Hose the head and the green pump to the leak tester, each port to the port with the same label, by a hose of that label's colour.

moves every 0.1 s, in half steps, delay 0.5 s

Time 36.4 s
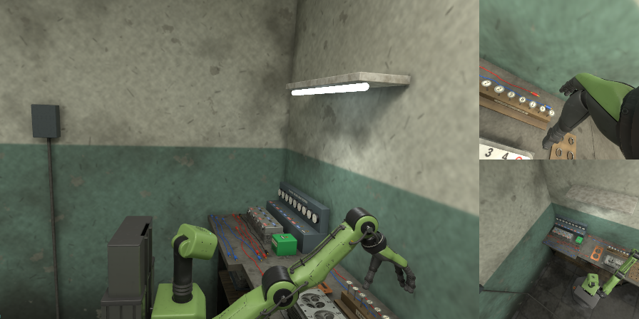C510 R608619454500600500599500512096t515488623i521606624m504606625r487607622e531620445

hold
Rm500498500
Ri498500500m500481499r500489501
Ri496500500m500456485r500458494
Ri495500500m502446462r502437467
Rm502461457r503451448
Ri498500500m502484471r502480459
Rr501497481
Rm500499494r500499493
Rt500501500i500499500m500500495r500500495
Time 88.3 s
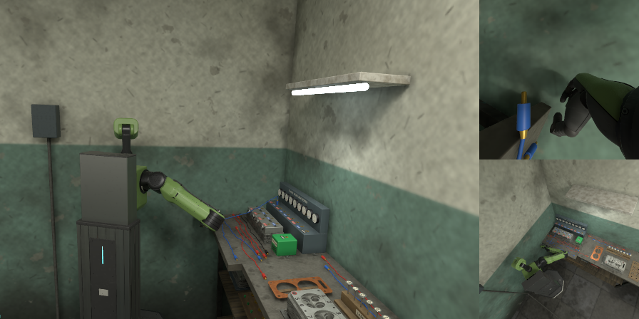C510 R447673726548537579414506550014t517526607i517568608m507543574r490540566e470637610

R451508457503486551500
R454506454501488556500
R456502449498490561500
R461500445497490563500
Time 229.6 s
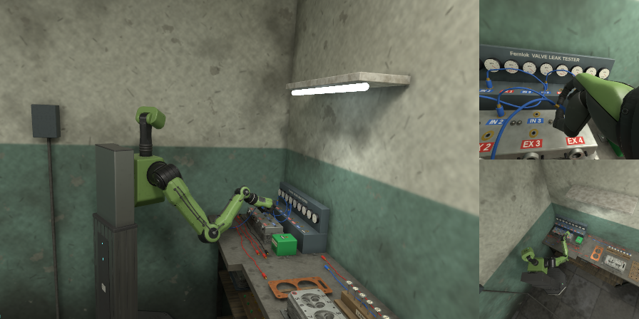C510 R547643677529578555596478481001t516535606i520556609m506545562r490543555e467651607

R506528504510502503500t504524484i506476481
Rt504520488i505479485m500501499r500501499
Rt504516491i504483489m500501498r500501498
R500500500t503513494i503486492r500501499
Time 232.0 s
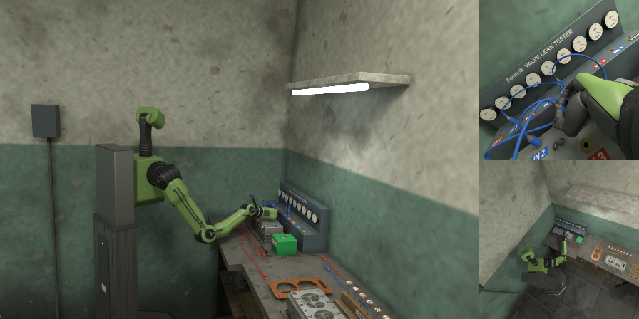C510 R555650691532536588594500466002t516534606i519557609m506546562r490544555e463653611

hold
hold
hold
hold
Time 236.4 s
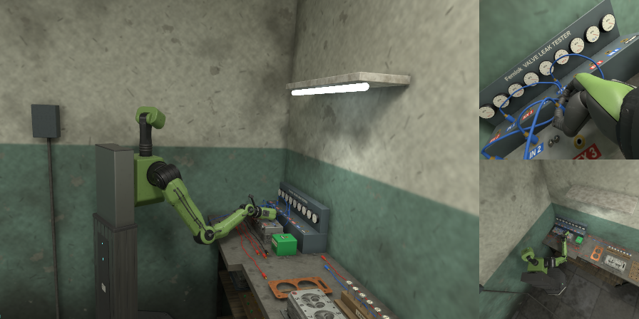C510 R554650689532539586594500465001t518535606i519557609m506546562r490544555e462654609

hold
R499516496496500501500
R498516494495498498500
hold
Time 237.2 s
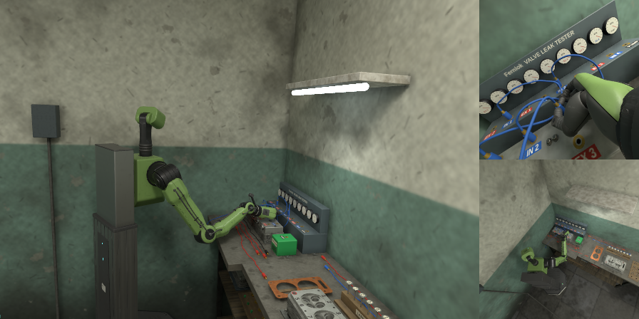C510 R553650689532544584594496467001t519535606i519557609m506546562r490544555e462654610

R500518496498502505500
R500518500502506516500
R499518498500504511500
R498514494497500499500
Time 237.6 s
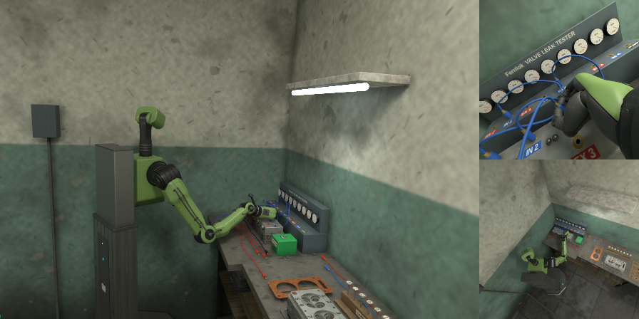C510 R553650689532544584594495467001t519535606i519557609m506546562r490544555e462654609

hold
hold
hold
hold
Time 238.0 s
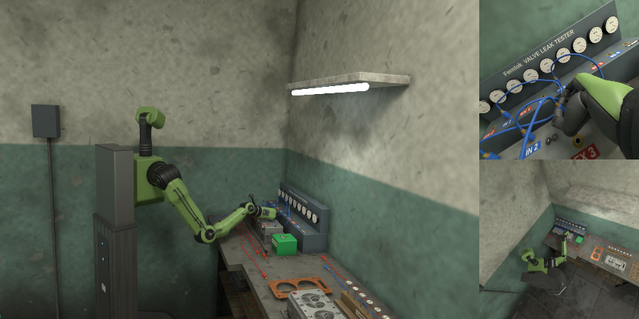C510 R554651689531545584594499466001t519535606i519557609m506546562r490544555e462654610

R500512494497498497500
R500514494496498495500
R499514496498502505500
R500514500502506516500
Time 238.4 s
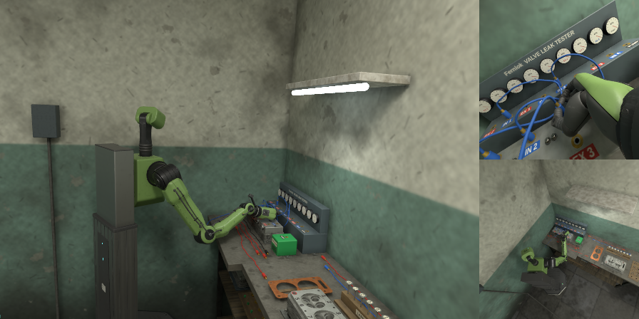C510 R553651689531544584594496467001t519535606i519557609m506546562r490544555e462654609

R499514498500504511500
R498514494497498499500
hold
hold
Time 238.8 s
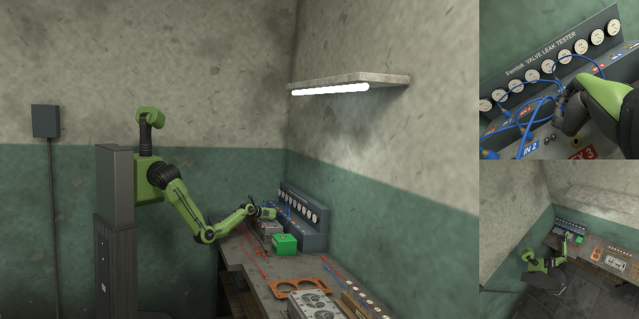C510 R553651689532544584594495467001t520535606i519557609m506546562r490544555e462654609

hold
hold
hold
R499504498498500501500
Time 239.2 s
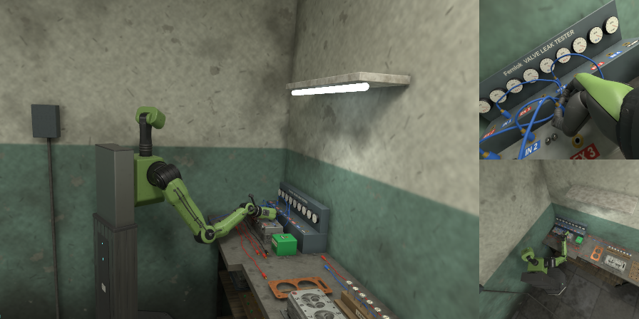C510 R553651689531544584594496467001t519535606i519557609m506546562r490544555e462654609

R500494500500500500500
R500484500
R497478499
R497480499
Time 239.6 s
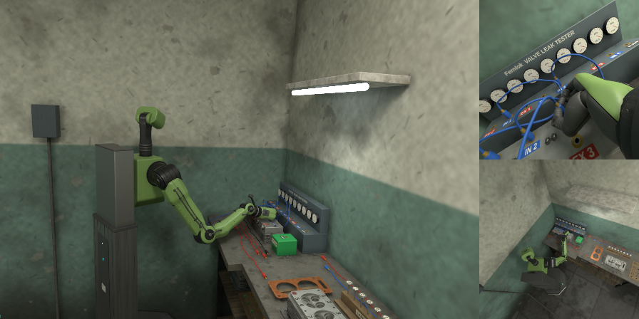C510 R553651689531544584594496467001t519535606i519557609m506546562r490544555e462654609

R500488500500500500500t503523485i505477482
Rt503519489i504480486m500500499r500500499
Rt502514492i503484490
Rt502513493i503485491
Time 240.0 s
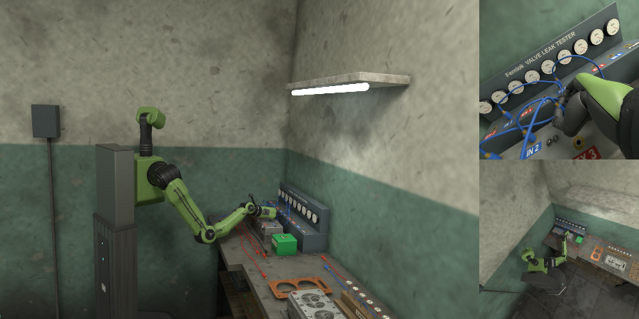C510 R553649689532544584594496466001t518535606i519557609m506546562r490544555e463654609

Rm500500501
hold
hold
Rr500500501
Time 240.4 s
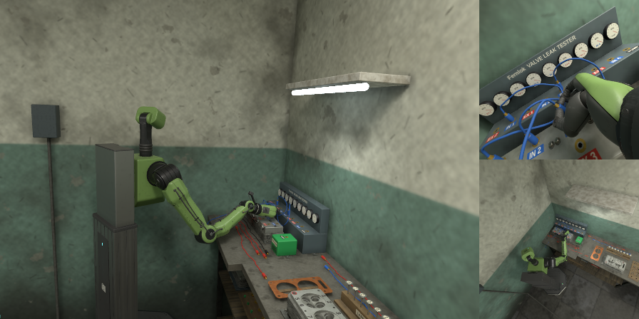C510 R554647689532544584594496466001t517535606i519557609m506546561r490544555e463653610

hold
hold
R505506507503500503500
R511514517507502506500
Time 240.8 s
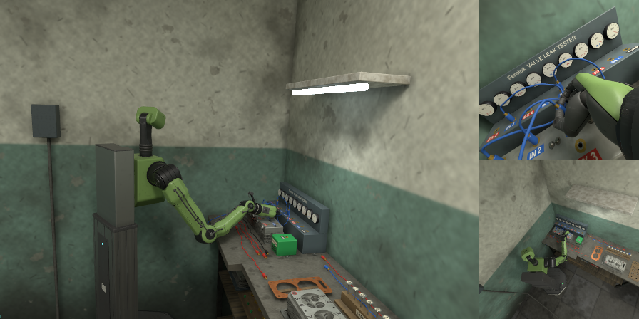C510 R554647689532544584594496466002t516534606i518556609m506546562r490544554e463653610

R512516519507502506500
R506512510
R501508502
R499508498500500500500
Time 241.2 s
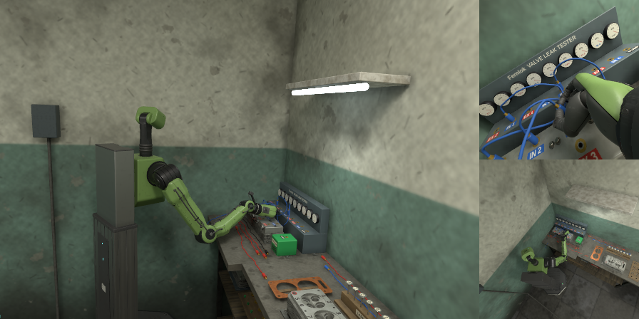C510 R554648689532544584594496466002t516534606i518556609m506546562r490544555e463653610

Rt503516492i504483489
Rt503518490i504481487
Rt504521488i505479485
Rt504523486i505477483
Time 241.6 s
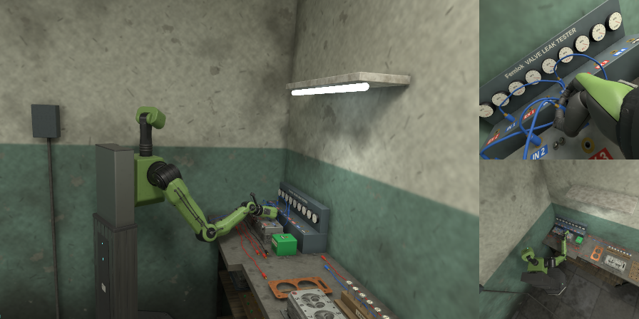C510 R555650692531542585594500465001t516534606i518556609m506546562r490544555e463653613

Rt504525483i506475480
Rt504527482i506474479
hold
hold
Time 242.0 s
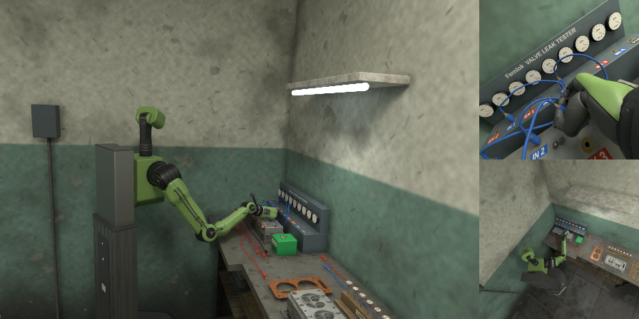C510 R555650692531542585594500466001t517535606i519556609m506546562r490544555e463653613

Rt505526482
hold
hold
hold
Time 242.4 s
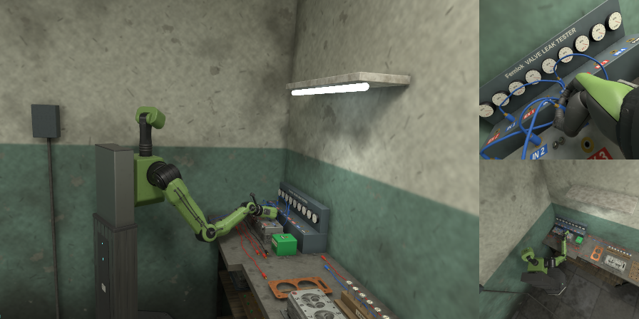C510 R555650692531542585594500466001t516535606i519556609m506546562r490544555e463653613

hold
hold
R497506499
R495504498
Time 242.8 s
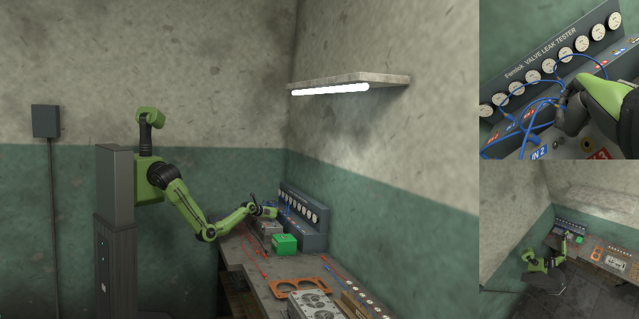C510 R555650692531542585594500466001t516535606i519556609m506546562r490544555e463653613

R494504496
R493506494
R491506495
R492506497500500500500
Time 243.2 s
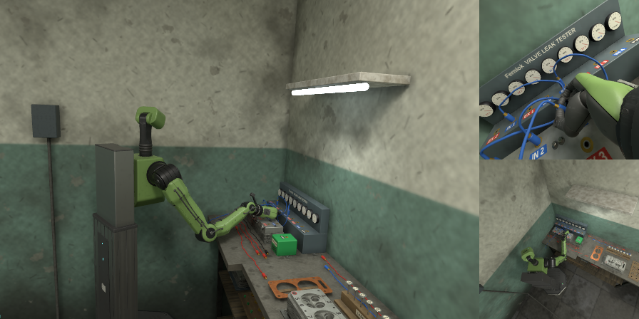C510 R555650692531542585594500466001t516536606i519556609m506546562r490544555e463653613

R492506497
R494506496
R497506493
R501506491
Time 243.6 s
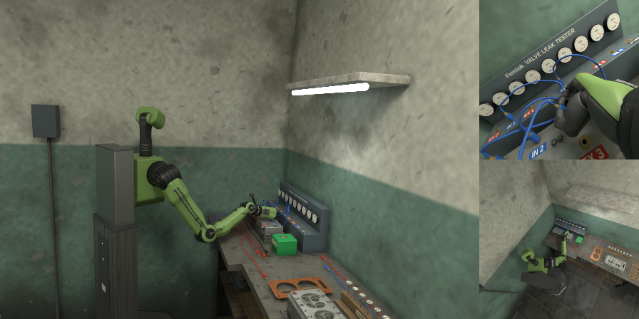C510 R554650691531542585594500466000t515536606i519556609m506546562r490544555e462653611

R504506490
R504506490499502503500
R503508490
hold
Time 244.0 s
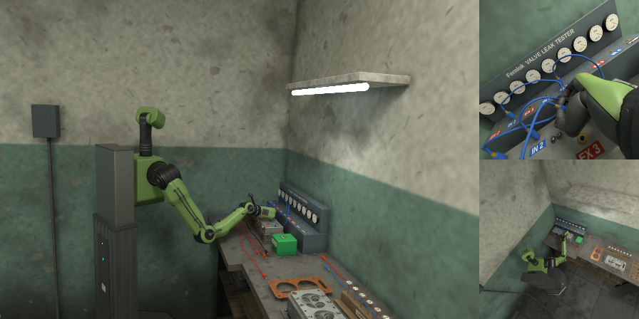C510 R553650690531541586594500466000t515536606i519556609m506546562r490544555e462654610

R501506497500500500500
hold
hold
hold
